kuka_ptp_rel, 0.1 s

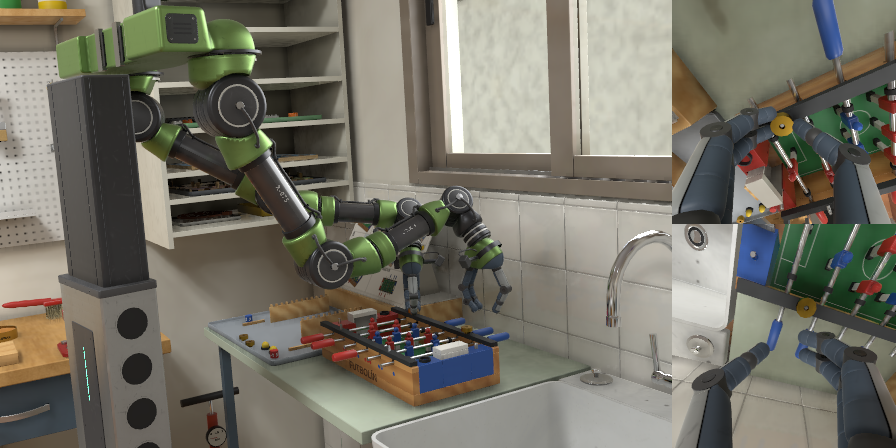R joints 12 22 88 -36 -91 -121, 601 -396 157, 0 0 -100, -22 98 0, 31, tips 0 -25 146, 12 24 146, -12 24 147. L joints -29 51 31 41 -91 76, 599 -157 115, -2 -2 -100, -65 -76 3, 18, tips 0 18 144, 12 -17 146, -12 -18 146. Torso joints 749. Base. Camera -653 -1521 589, 60 79 -13, 79 -61 -7

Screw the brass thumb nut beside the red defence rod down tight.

R: GRIP(31.6)
L: PTP_REL {A1 0.00, A2 0.18, A3 -0.34, A4 0.00, A5 0.12, A6 -0.10}
L: GRIP(22.2)
